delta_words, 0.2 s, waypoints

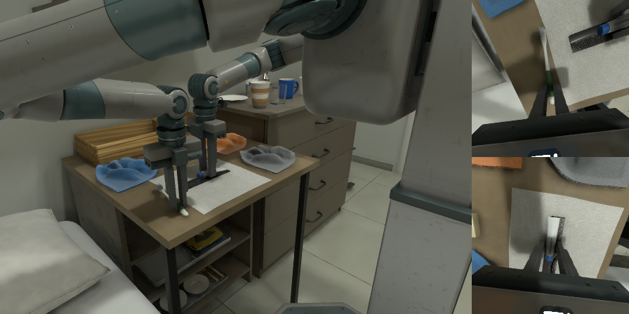R -90 379 847, 0 100 0, 72 0 -69, 32. L -148 385 655, 0 100 0, 81 -1 58, 16. Base. Camera 1160, 0 37 93, 100 1 0

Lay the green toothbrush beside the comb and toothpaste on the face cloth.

R right 0 tipaway 0 L right 0 tipaway 0 close 1 B500500500
